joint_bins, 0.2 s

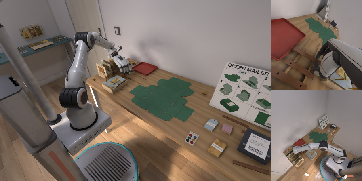R joints -32 47 74 -63 100 103, 640 212 40, 0 -4 -100, 1 -100 4, 3, tips 24 47 155, 26 82 156, 9 61 93, -14 58 83, -30 58 75. Torso joints 477. Base. Camera -144 -701 749, 55 58 -60, 66 -74 -10

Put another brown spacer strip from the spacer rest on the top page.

128 128 128 128 128 128 0 128 128 128 128 128 128 128 128 127 128 128 127 128 128 127 128 128 128 128
